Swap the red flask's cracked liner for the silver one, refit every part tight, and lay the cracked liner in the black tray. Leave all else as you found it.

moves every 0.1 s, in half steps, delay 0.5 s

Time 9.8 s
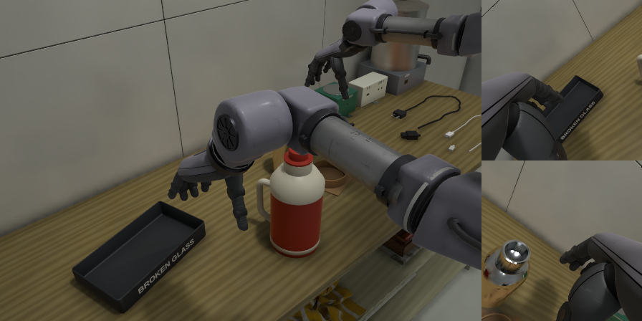C534 R551611500500600500436500577096t515488623i526605624m505606625r484606622l460602603e616550419 L488608382500600500564500423096t515512623i526395624m505394625r484394622l460398603e560556306

hold
Lt500502500i500498499m500499500
Lt500508497i501490495m500494497r500497499l500499500
Lt500516492i502480488m500487492r499489494l499494496
Lt500520488i503475482m500480486r498481487l498489492
Lt500518487i502480483m500481485r498480485l496482485
Lm500489490r499488490l496483484
Lm500493493r499494494
Lr499495495
Ll499497495
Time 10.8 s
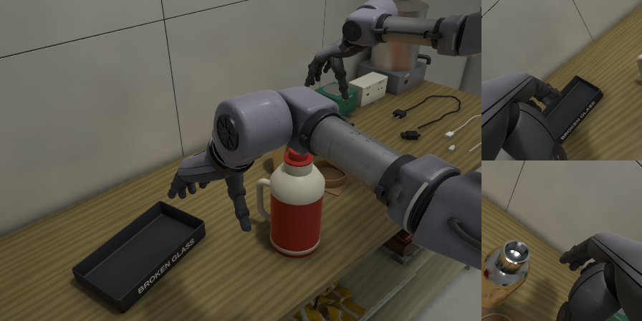C534 R551611500500600500436500577096t515488623i526605624m505606625r484606622l460602603e616550419 L488608382500600500564500423096t515524618i527382619m505384620r483386618l460396602e560556306

Lm500499500r500498498
Rr501490501l500498501
Rr504458494l505476507
Rr505437467l511447495
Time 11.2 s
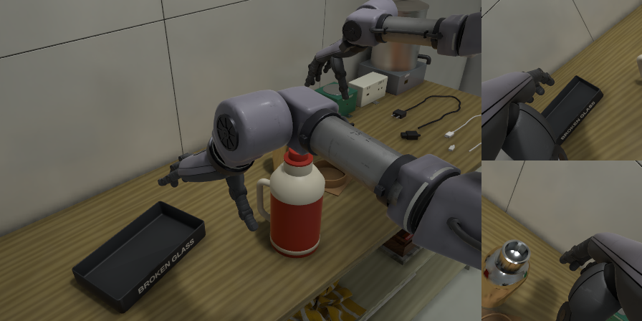C534 R551611500500600500436500577096t515488623i526605624m505606625r484606622l460602603e616550419 L488608382500600500564500423096t515537608i529368605m505367605r481369604l456377585e560556306

Rr503451447l512441467
Rr501479455l507464454
Rl501491467
Rr500500493l499502486
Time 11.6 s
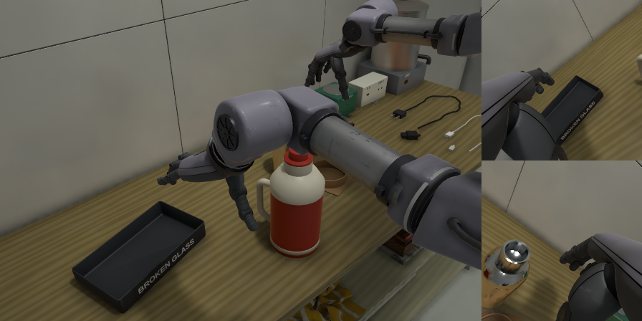C534 R551611500500600500436500577096t515488623i526605624m505606625r485598623l461600604e616550419 L488608382500600500564500423096t515537608i529367604m505366605r481367602l455377584e560556306

Rl500501494 Lt500501499i500501501m500501501l500500499
R499498502500498500500t500504501i500497501m500496500 L502496509501500498500t500499500i499505504m500505504r500504504l501504505
R498496506500496500500t500505501i500495501m500495500 L505490520504500495500t500498501i499506505m500506505r501505505l501504505
R496492513500492500500t500504501m500495500 L511480544509500490500t500496502i499506505m500505505r501505505
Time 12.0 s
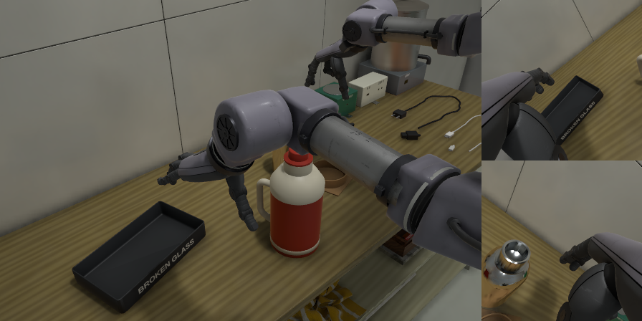C534 R551611500500600500436500577096t515488623i526605624m505606625r489540570l473536569e616550419 L488608382500600500564500423096t515537608i529367604m505366605r481367602l455377584e560556306

R494486521500488500500t500505500i500495500m500495500 L519470567513500483500t500495503i499505504m500505504r501505505
R492480529500482500500t500507501i500498500m500498500 L524462587518502478500i500501501m500501501
R490474537500476500500t500521502i499491501m500491500r500501498l500500498 L525456598519502476500t500487508i500507504m500505502r500503502
R489474539500474500500t500503500i500499500m500498500r500501500l500500499 L525456598520502474500t500498501i501500500m500501500
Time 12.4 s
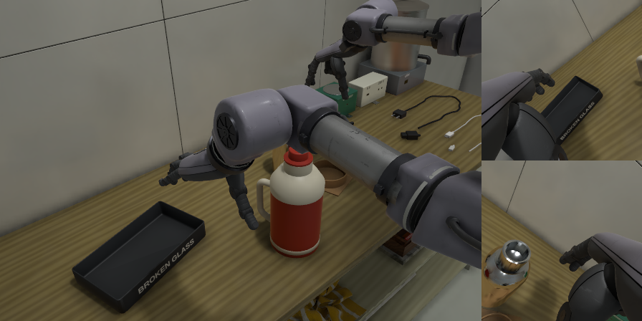C534 R551611500500600500436500577096t515490624i526604625m505604625r489540566l473538560e616549419 L488607383501600500564500423096t515537608i529370607m505369608r481369604l456380588e560557306

R489472540500474500500t500495499 L526456601520500474500t500491505i500504503m500504502
R488476536500476500500r500500501l500500501 L527458597520500474500t500505497i500498500m500499501
R491480531500480500500 L527458597520502474500
R494486523500486500500 L527458599519502476500i500498499
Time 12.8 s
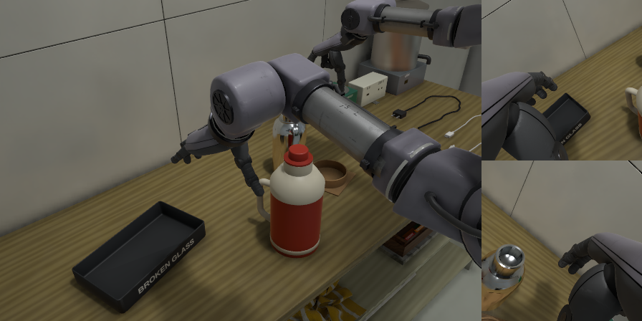C534 R550608505500600500428500570085t515498625i525598626m505599625r489540566l473538560e615548423 L492601398513599510563500422096t515531611i528376611m505374612r482375610l457381590e559559315

R496490513500490500500t500499500 L525458598521500477500
R498494508 L527458599521500475500
L525458596520500474500
L527458599519502476500
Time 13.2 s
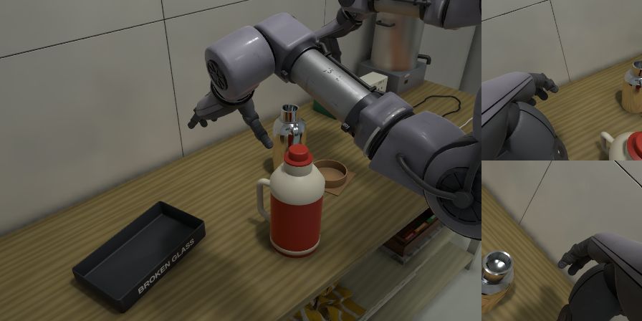C534 R547603512500600500417500556084t515498625i525597626m505597625r489540566l473538559e614544434 L499592418530592523563499422096t515527614i528378613m505376614r482376610l457381590e557560331

L527458599519502476500
L527460599519500476500
L527460597519500476500
L529460599521500475500
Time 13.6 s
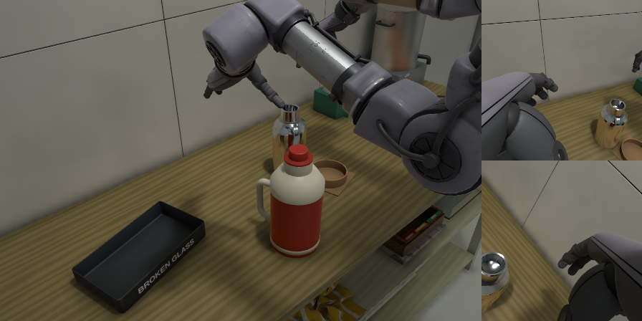C534 R547601515500600500414500551086t515496624i525597626m505597625r489540566l473538560e613541439 L505582442548580536562499421096t515530612i528377613m505375614r482376610l457381590e556558350

L527458599521500475500
L527460599520500474500
L527460599519500476500
L527460599519500476500
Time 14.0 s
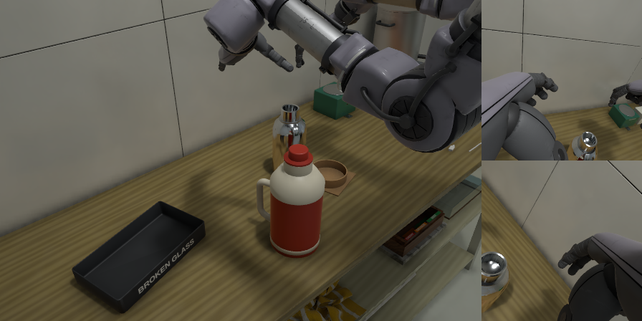C534 R547601515500600500414500551086t515496624i525597626m505597625r489540566l473538560e613541439 L511574460559567544561499421096t515530612i528377613m505375614r482376610l457381590e555555361

L526462594518500478500
L522470577515500481500
L515480552510500488500
L507490527506498493500
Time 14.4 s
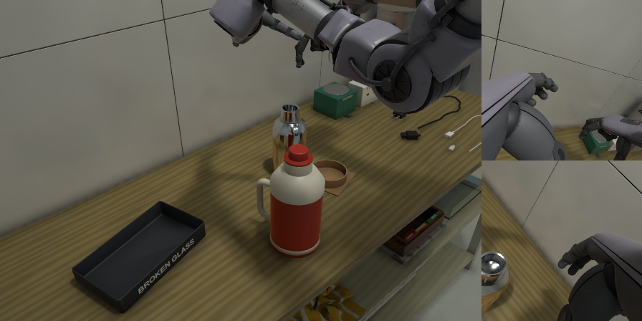C534 R547601515500600501414500551086t515496624i525597626m505597625r489540566l473538560e613541439 L517565480570549552560499420096t515530612i528377613m505375614r482376610l457381590e553548374

hold
L500502500
L500502500
hold
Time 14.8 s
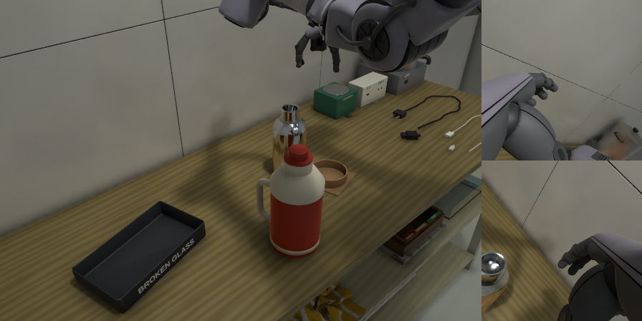C534 R547601515500600501414500551086t515496624i525597626m505597625r489540566l473538560e613541439 L522557498577532556559500419096t515530612i528377613m505375614r482376610l457381590e549539385

B497502501
B490508505
B480515510
B470523515
B461529518
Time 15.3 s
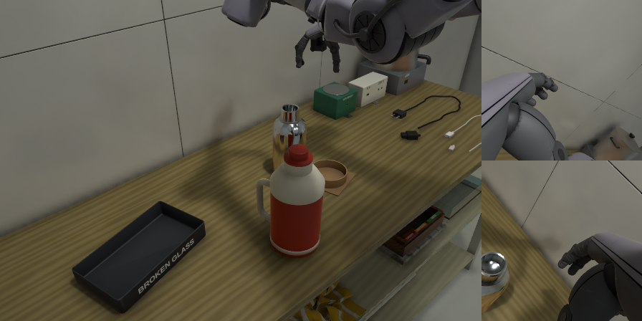C534 R547601515500600500414500551086t515496624i525597626m505597625r489540566l473538560e613541439 L523556500577529557560500420096t515530612i528377613m505375614r482376610l457381590e549537387

B454535522
B448539524
B445541526
B444541527
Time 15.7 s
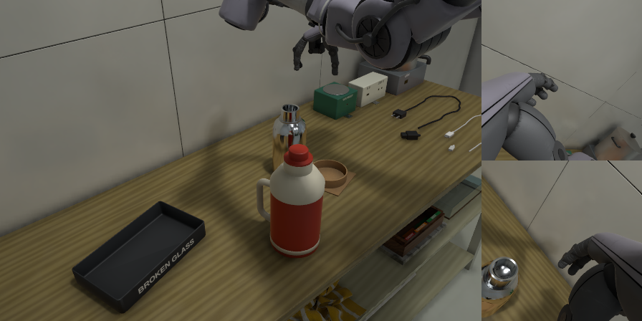C534 R544601508500600500413500549086t515496624i525597626m505597625r489540566l473538560e612541434 L521556492576529558561500421096t515530612i528377613m505375614r482376610l457381590e548537382

B445540526
B451537524
B454534522
B462529519
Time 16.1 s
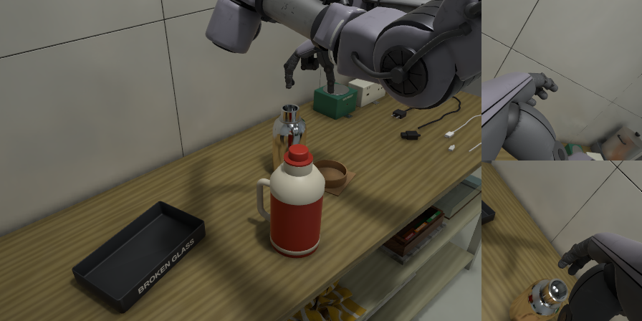C534 R536601478500600500410500544086t515496624i525597626m505597625r489540566l473538560e609541411 L514556462572529563566500425096t515530612i528377613m505375614r482376610l457381590e548537356

B471522514
B481515509
B491507504
hold
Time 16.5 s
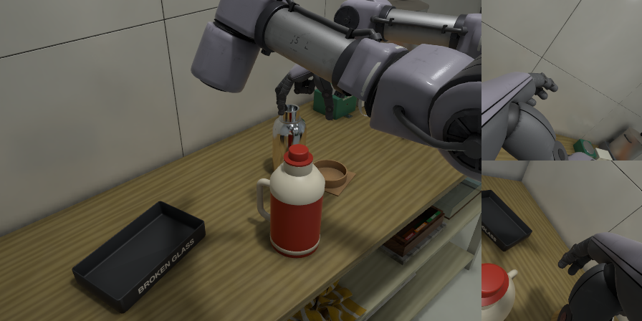C534 R529601441500600500407500536086t515496624i525597626m505597625r489540566l473538560e607541377 L508557423566529569572500430096t515530612i528377613m505375614r482376610l457381590e552537316

hold
hold
hold
hold
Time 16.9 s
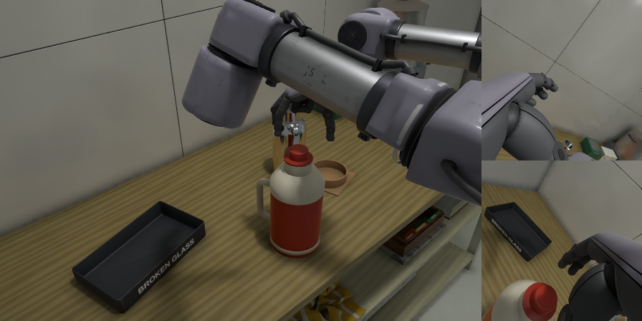C534 R527601427500600500406500534086t515496624i525597626m505597625r489540566l473538560e607541365 L507557408564529571574500433096t515530612i528377613m505375614r482376610l457381590e553538302

hold
hold
L500504500
Re501508498 L500506500e500506500
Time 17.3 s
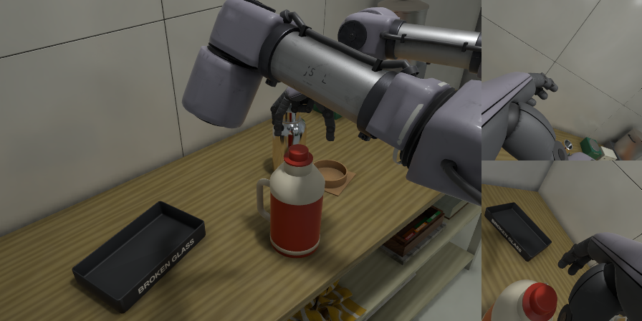C534 R527601428500600500406500534086t515496624i525597626m505597625r489540566l473538560e607541365 L507556409564529571574500433096t515530612i528377613m505375614r482376610l457381590e553537303

R500498500 L500510500e500512500
L500512500e500514500
Re501516498 L500514500e500514500
Re501518498 L500516500e500516500
Re501520498 L500520500e500520500
Re501524498 L500522500e500524500
